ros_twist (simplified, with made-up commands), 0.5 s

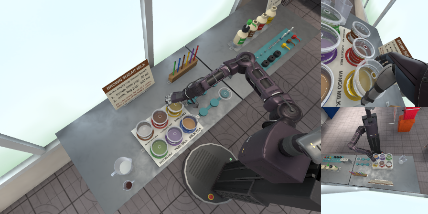R 517 -59 182, 0 0 -100, 82 57 0, 81, tips 8 -16 101, 21 91 103, 2 91 102, -14 85 101, -24 96 79. Base. Camera 362 353 1186, 20 -32 -93, -82 -57 2

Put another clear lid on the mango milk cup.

twist: {linear: {x: 0.010, y: -0.015, z: -0.055}, angular: {x: 0.03, y: 0.02, z: 0.00}}
gripper: {position: 0.079}
thumb: {thumb_x: 0.000, thumb_y: 0.000, thumb_z: 0.000}
index: {index_x: 0.000, index_y: 0.000, index_z: 0.000}
middle: {middle_x: 0.000, middle_y: 0.000, middle_z: 0.000}
ring: {ring_x: 0.000, ring_y: 0.000, ring_z: 0.000}
little: {little_x: 0.000, little_y: 0.000, little_z: 0.000}
cmd_vel: {linear: {x: 0.000, y: 0.000}, angular: {z: 0.000}}
